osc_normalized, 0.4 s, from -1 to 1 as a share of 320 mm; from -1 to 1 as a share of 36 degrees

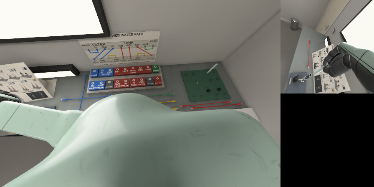R 525 732 1285, 4 1 -100, 70 72 4, 1, tips 20 46 148, 30 65 149, 8 67 149, -14 51 68. Base. Camera 86 -20 1641, 38 -14 -91, -34 -94 0

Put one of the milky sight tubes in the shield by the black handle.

[0.000, 0.010, -0.130, 0.000, 0.000, 0.000, 1.00, 0.000, 0.000, 0.000, 0.000, 0.000, 0.000, 0.000, 0.000, 0.000, 0.000, 0.000, 0.000, 0.000, 0.000, 0.000]
